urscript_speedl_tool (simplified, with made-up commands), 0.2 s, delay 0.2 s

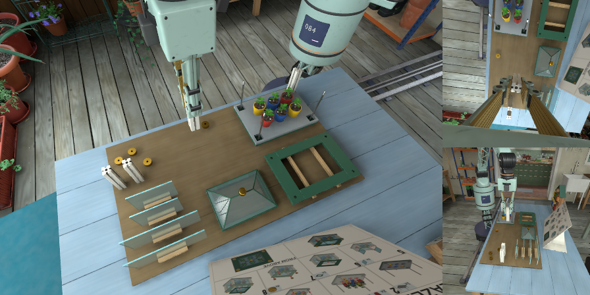R -71 398 351, -2 100 -2, 39 -1 -92, 23. Base. Camera 680, -1 86 50, 100 1 0

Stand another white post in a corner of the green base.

speedl(in_tool([0.282, 0.010, -0.031, 0.00, 0.00, 0.00]), a=5)
rq_move(230)
set_base([0.000, 0.000, 0.00])
